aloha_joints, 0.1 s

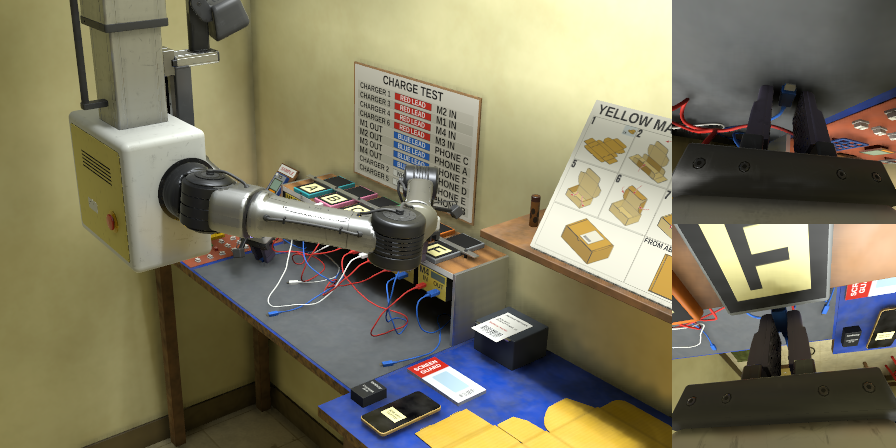R joints 82 57 -85 104 -93 91 47, 503 -315 1019, -6 0 -100, 1 -100 0, 11. L joints 67 49 -104 120 -140 75 -77, 429 222 840, 32 11 -94, -32 95 0, 23. Torso joints 373. Camera -679 -1662 1854, 54 75 -39, 81 -58 0
[1.176, 0.851, -1.820, 2.094, -2.451, 1.308, -1.352, 0.24, 1.430, 0.991, -1.489, 1.812, -1.615, 1.597, 0.812, 0.12, 0.373]

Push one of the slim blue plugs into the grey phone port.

[1.178, 0.851, -1.819, 2.091, -2.448, 1.306, -1.354, 0.24, 1.433, 0.975, -1.487, 1.780, -1.620, 1.594, 0.797, 0.00, 0.372]
